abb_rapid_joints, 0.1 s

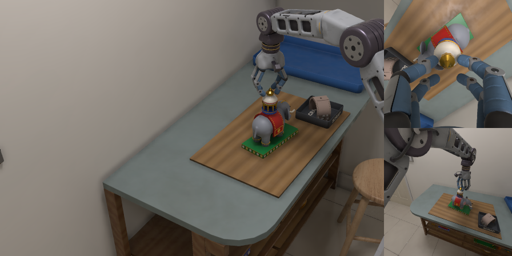R joints 23 37 69 0 74 -68, 913 -255 227, 1 0 -100, 70 71 1, 30, tips 18 -23 147, 18 23 147, -18 23 147, -18 -23 146. Torso joints 348. Base. Camera 244 1106 1131, 49 -66 -58, -82 -57 -5
MoveAbsJ [22.7,37.1,68.8,0.2,73.7,-68.3], vmax, fine, tool0;
g_MoveTo 30.1;
Set_thumb [18.5,-22.9,146.8];
Set_index [18.4,23.2,146.8];
Set_middle [-18.4,22.9,146.7];
Set_ring [-18.4,-22.9,146.4];
Set_torso [348.5];
Set_base [0.0,0.0,0.0];

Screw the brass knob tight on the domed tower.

MoveAbsJ [21.9,37.3,68.5,-0.1,73.7,-95.9], vmax, fine, tool0;
Set_thumb [18.5,-23.3,146.8];
Set_index [18.4,23.0,146.8];
Set_middle [-18.4,22.6,146.9];
Set_ring [-18.4,-23.1,146.3];
Set_base [0.0,0.2,0.0];
